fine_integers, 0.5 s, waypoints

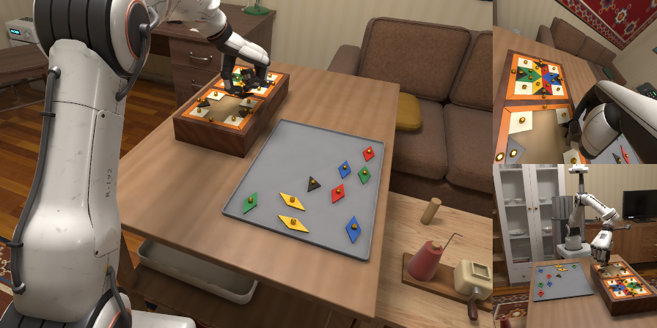R 777 -113 129, 0 -1 -100, 58 -81 0, 0, tips 25 51 155, 26 78 157, 9 62 100, -14 58 89, -30 56 80. Base. Camera -87 -218 578, 77 8 -63, 13 -99 3
77740,-11289,12914,29873,9592,-79,0,2467,5144,15489,2596,7842,15694,908,6162,10016,-1443,5790,8888,-3009,5618,8043,0,0,0

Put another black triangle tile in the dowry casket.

83253,-7413,11661,30986,4952,-102,0,2497,5359,15384,2610,7689,15578,888,6154,10039,-1471,5826,8865,-2971,5610,8075,0,15,1
